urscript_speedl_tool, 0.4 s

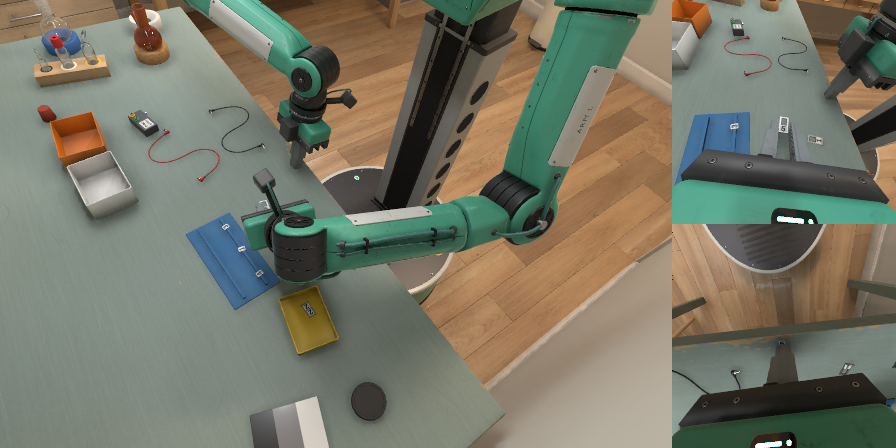R -27 617 577, -13 99 -10, 61 0 -79, 0. L -72 586 428, -32 58 75, 92 0 39, 15. Camera 631, 8 82 56, 100 -9 0

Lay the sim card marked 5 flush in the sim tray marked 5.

speedl(in_tool([0.019, 0.001, -0.002, 0.01, 0.01, 0.14]), a=5) # right
rq_move(255) # right
speedl(in_tool([0.000, 0.000, 0.000, 0.00, 0.00, 0.00]), a=5) # left
rq_move(233) # left
